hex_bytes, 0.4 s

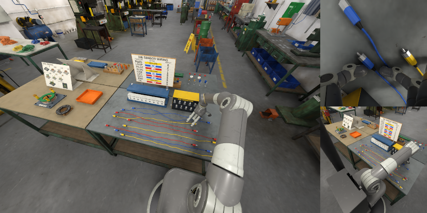R 378 886 640, 0 100 0, -79 0 -61, 26, tips 0 -26 157, 30 125 157, 0 24 160, -30 125 157. Base. Camera 889, 0 74 67, 100 0 0

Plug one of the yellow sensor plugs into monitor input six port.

800800800800800800E778008558008008008008007AB801800800800800800800
